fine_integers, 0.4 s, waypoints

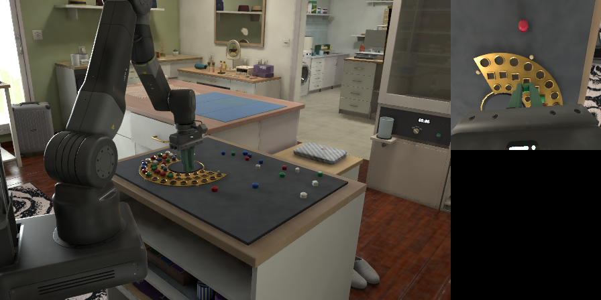R 397 280 58, 4 -7 -100, -90 -44 0, 14. Base. Camera 40 -846 533, 38 86 -33, 92 -39 2
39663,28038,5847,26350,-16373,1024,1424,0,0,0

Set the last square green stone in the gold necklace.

36570,28734,5273,25880,-17117,913,25,10,-6,0
